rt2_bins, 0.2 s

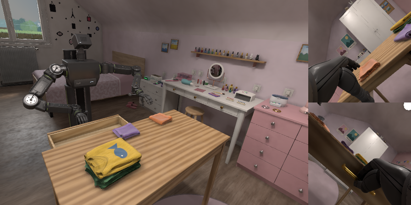R 476 -139 732, 70 0 -71, 71 1 70, 3, tips 13 33 104, 16 48 105, 4 49 106, -10 50 102, -22 45 91. L 638 297 861, 57 0 -82, -82 0 -57, 81, tips 12 9 104, 18 -85 106, 3 -87 106, -11 -88 102, -24 -87 87. Base. Camera 1575 -503 1387, -67 64 -37, 66 75 8

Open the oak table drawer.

0 122 128 127 128 128 128 255 128 128 128 128 128 128 128 128 128 128 128 128 128 128 128 128 128 128 128 128 128 0 128 128 128 128 128 128 128 128 128 128 128 128 128 128 128 128 128 128
